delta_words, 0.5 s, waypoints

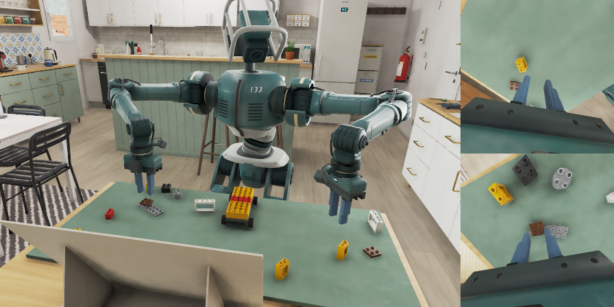R -268 475 886, 0 100 0, 93 0 -36, 30. L 284 438 689, 1 100 0, -33 0 94, 29. Base. Camera 546, 0 36 93, 100 -1 0

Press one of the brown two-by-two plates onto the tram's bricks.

R left 1 down 11 near 1 tipaway 0 L right 0
